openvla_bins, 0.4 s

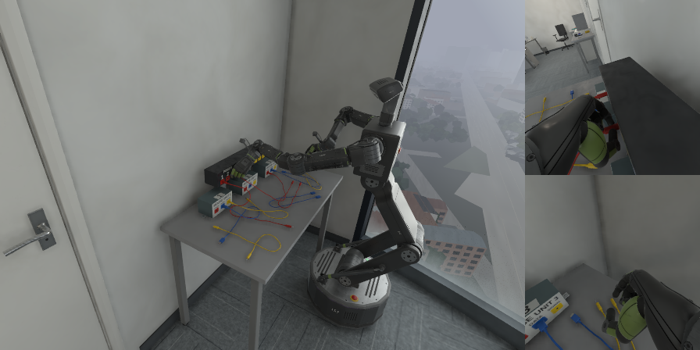R 289 -135 1840, -67 60 44, 18 -44 88, 11, tips 17 29 106, 18 65 108, 7 44 74, -10 40 66, -22 39 60. L -158 10 1532, -41 70 59, 49 -37 79, 0, tips 17 -36 106, 18 -56 109, 7 -45 63, -10 -43 56, -22 -41 51. Base. Camera 1609, 5 -89 -46

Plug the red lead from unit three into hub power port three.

128 128 128 128 128 128 28 128 128 128 128 128 128 128 128 128 128 128 128 128 128 128 133 130 126 128 129 128 24 126 144 135 125 112 134 128 128 130 128 129 130 128 129 128 128 128 128
